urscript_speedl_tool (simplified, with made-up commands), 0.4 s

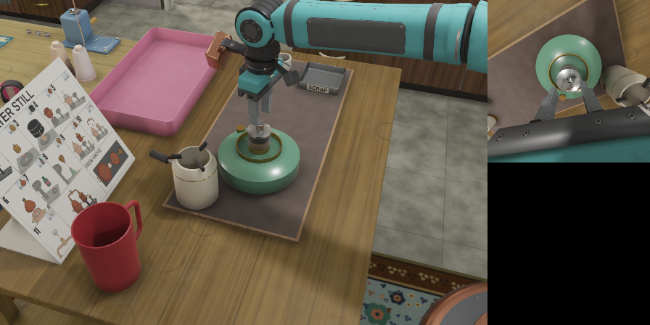R 31 677 869, 0 100 0, -52 0 -85, 42. Base. Camera 857, -1 69 72, 100 1 0

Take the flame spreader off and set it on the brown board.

speedl(in_tool([-0.001, 0.001, 0.059, 0.00, 0.00, 0.00]), a=5)
rq_move(158)
set_base([0.000, 0.000, 0.000])
